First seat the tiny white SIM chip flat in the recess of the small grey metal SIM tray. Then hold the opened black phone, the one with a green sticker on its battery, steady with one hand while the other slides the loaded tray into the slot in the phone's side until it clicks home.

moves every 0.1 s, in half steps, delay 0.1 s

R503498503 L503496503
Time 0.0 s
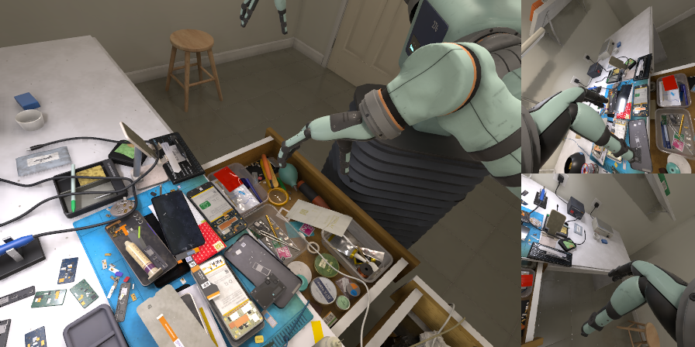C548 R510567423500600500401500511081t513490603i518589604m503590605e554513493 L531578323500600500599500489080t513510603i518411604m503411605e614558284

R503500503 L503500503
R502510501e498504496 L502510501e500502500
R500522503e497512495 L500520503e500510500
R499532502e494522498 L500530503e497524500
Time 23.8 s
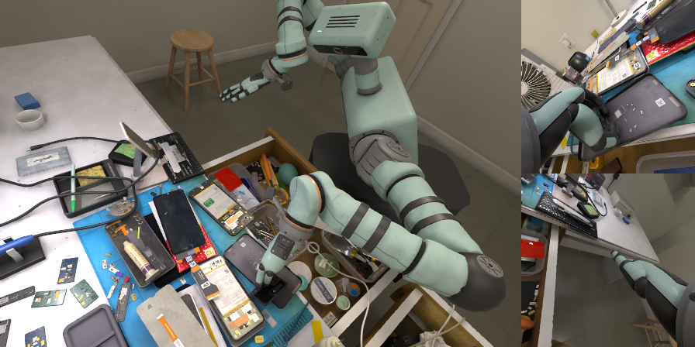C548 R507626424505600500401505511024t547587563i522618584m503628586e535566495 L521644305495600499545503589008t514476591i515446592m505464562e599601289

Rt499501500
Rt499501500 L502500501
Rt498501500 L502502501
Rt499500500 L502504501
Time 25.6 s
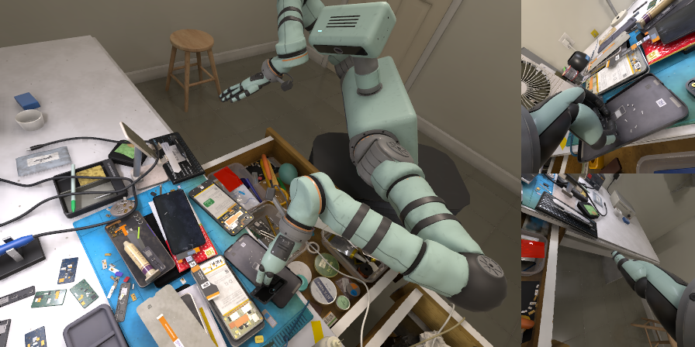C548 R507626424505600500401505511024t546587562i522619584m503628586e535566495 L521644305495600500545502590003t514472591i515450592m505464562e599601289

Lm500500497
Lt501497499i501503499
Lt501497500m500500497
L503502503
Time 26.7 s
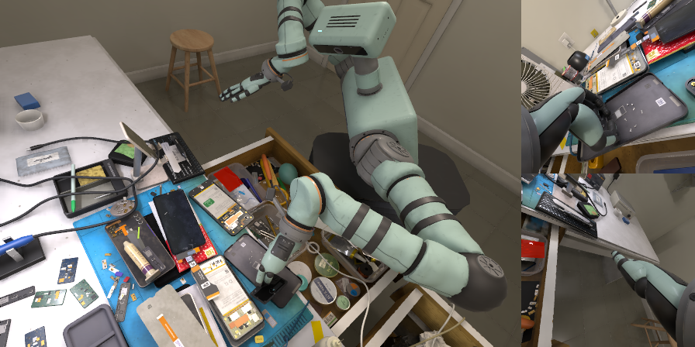C548 R507626424505600500401505511025t546587562i522620582m503628586e535566495 L521644305495600500545502590003t515473590i516450591m505463556e599601289

R499502479496486502500i500501499 L500500503
R499504466493478502500 L497496503
R499504460492476504500 L495490506
R499506460492476504500 L494486508500504500500
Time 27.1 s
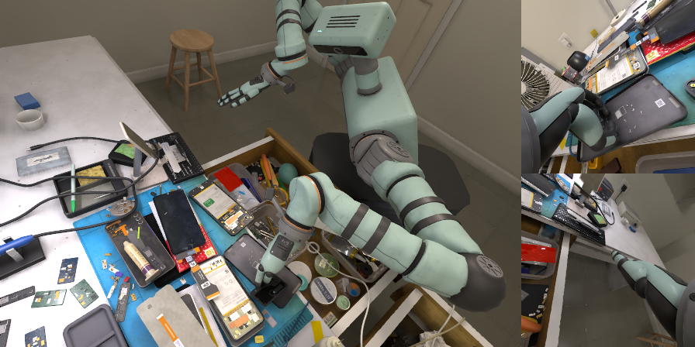C548 R507627417503600496400503497025t546587562i522621581m503628586e533569493 L520643305495600500545502589003t514473590i516451591m505463556e598601289

R499506463492476504500 L491482508500510500500
R499506463492476504500 L487482510500520500500t501497499m500499499
R499506463492476504500 L483484512499528502500
R499506463492476504500 L481486513499534502500
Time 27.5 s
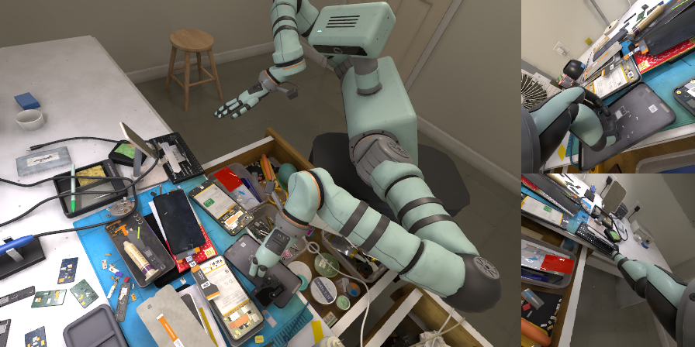C548 R506629408502600491402500478025t546587562i522621581m503628586e530573491 L517641307495600500557502582004t515473590i516451591m505463556e598603288

R500506462492474504500 L480486515500538500500
R500506462492474504500 L480486515500538500500
R498504462492476504500 L479486514500536500500
R499506463490476502500 L479488514500536500500
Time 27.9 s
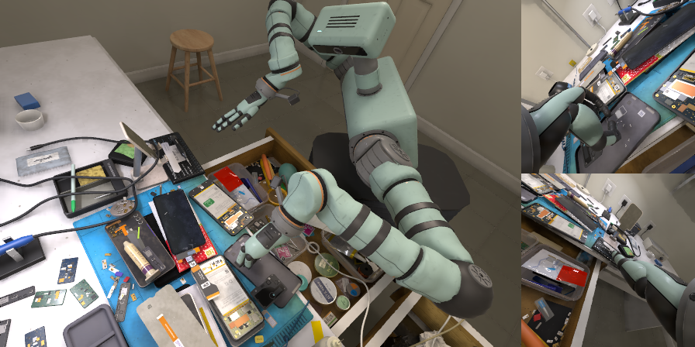C548 R505631399501599487409496460025t546587562i522621581m503628586e527578489 L512638310496600501578502563004t515473590i516451591m505463556e597607288

R499506463490476502500 L480490515499536502500
R499506463492476504500 L480492515496536502500
R498506462492476504500 L480494515494536501500
R498506462492476504500 L479498516493536499500
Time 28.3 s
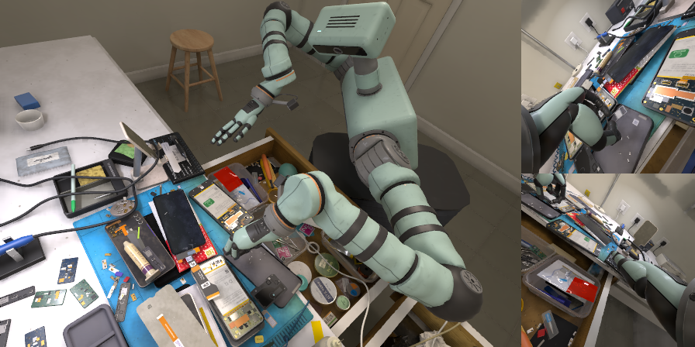C548 R505632390502598481418491443025t546587562i522621581m503628586e524584486 L507637313497600499592503538004t515473590i516451591m505463556e595610287

R499506463492476504500 L479498516493536499500
R499504463492476504500 L479496516494536501500
R499506463492476504500 L480496515494536501500
R498506462489476504500 L480496515493536499500
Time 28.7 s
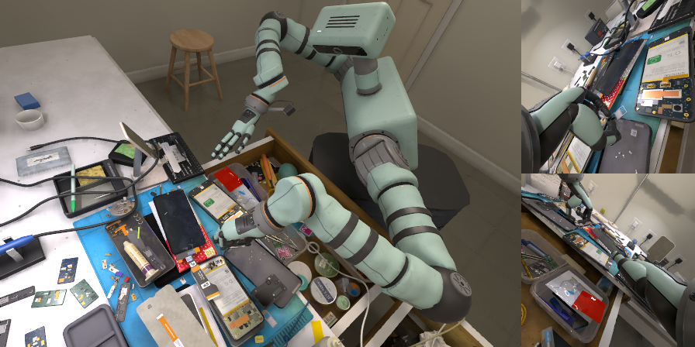C548 R504634381504597477430486430025t546587562i522621581m503628586e522590482 L501637316496600495599504511004t515473590i516451591m505463556e591612287

R498506462490476502500 L480498515493536499500
R499508463493478502500 L479496516494536501500
R499512463495484503500 L480496515494536501500
R499516463496492502500 L480496515493536499500
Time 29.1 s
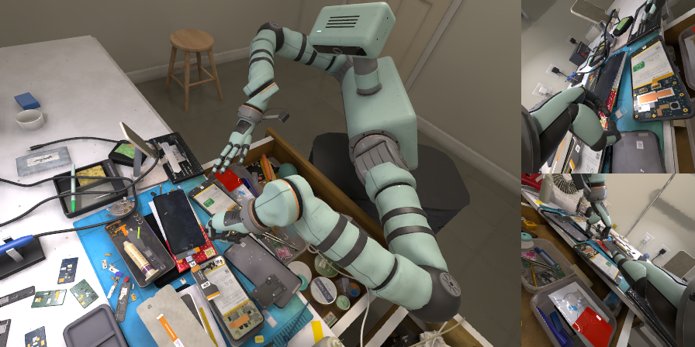C548 R503637372506596473443481420025t546587562i522621581m503628586e520596476 L496638319495599491598503482004t515473590i516451591m505463556e586612287

R499518463497496500500 L480496515493536499500
R499522463 L484500513494536501500
R499522463 L494506508499536502500
R501518470 L500508503502530501500
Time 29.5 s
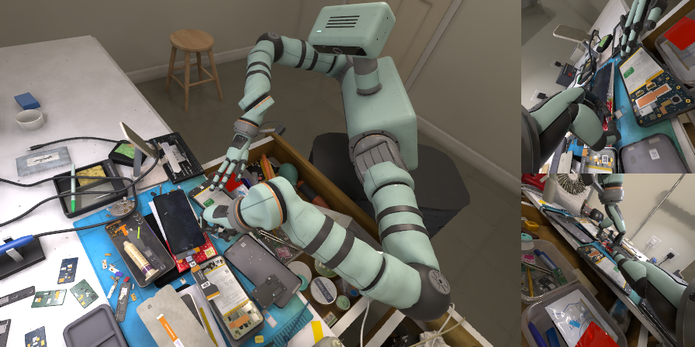C548 R502642363507596472445480419025t546587562i522621581m503628586e521600468 L492639321493599489589502455004t515473590i516451591m505463556e582611287

R503508484 L502504501
L503498503499504502500
hold
hold
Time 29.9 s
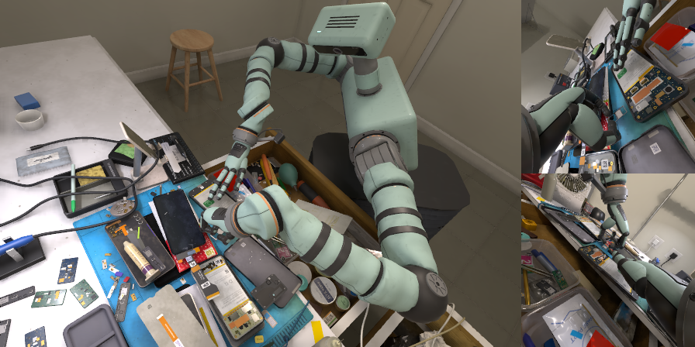C548 R502644361507596472445480419025t546587562i522621581m503628586e521602466 L492640321491599489586502449004t515473590i516451591m505463556e582612287

hold
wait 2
R505494504
R505492504
R503494503
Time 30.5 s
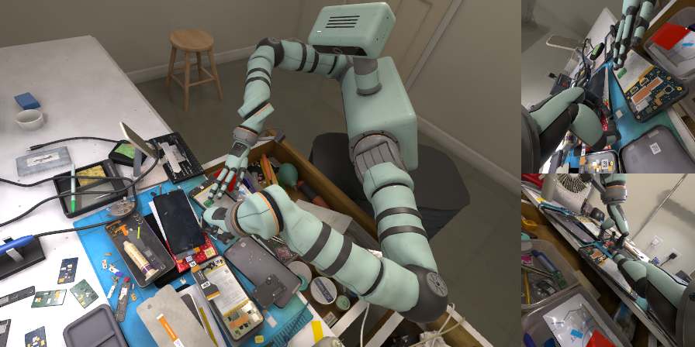C548 R502643361507596472444480419025t546587562i522621581m503628586e521601466 L492640321491599489586502449004t515473590i516451591m505463556e582612287

Lt500496498i499502500
hold
hold
R503502500 L502496501498498499500i500504499
